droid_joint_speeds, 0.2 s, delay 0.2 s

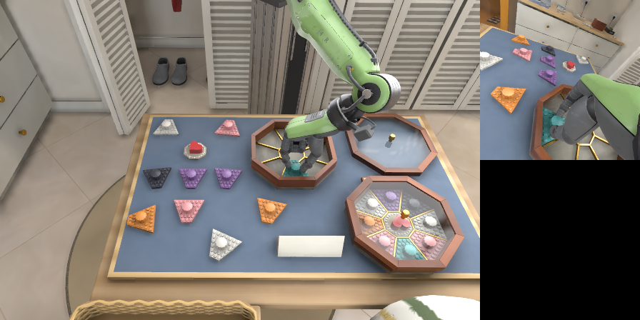R joints 3 26 64 -97 153, 283 -463 53, 6 -17 -98, -92 -38 1, 8, tips 15 30 124, 16 61 125, 6 45 63, -10 42 56. Torso joints 901. Base. Camera 521 -885 604, -46 47 -75, 71 70 1

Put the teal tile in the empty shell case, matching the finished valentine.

[0.05, -0.02, -0.10, 0.04, 0.03, 1.00, 0.000, 0.000, 0.000, 0.000, 0.000, 0.000, 0.000, 0.000, 0.000, 0.000, 0.000, 0.000, 0.000, 0.000, 0.000, 0.00]
